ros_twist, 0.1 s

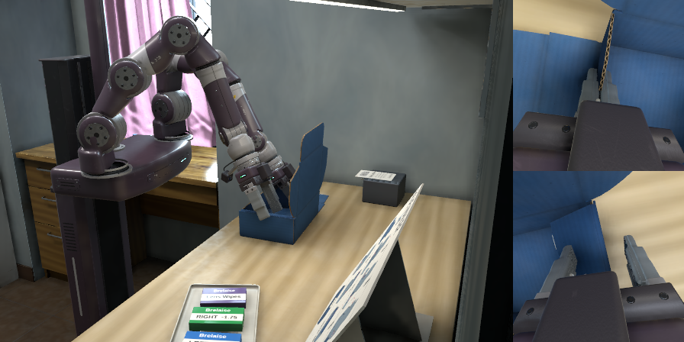R 484 -114 81, 49 -18 -85, -16 -98 12, 66. L 511 103 25, 60 -6 -80, -10 -100 0, 6. Base. Camera 797 -1186 535, -29 91 -30, 95 30 -2

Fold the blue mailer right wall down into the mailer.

right_twist: {linear: {x: 0.000, y: 0.000, z: 0.000}, angular: {x: 0.00, y: 0.00, z: 0.00}}
right_gripper: {position: 0.066}
left_twist: {linear: {x: 0.000, y: 0.000, z: 0.000}, angular: {x: 0.00, y: 0.00, z: 0.00}}
left_gripper: {position: 0.000}
cmd_vel: {linear: {x: 0.000, y: 0.000}, angular: {z: 0.00}}
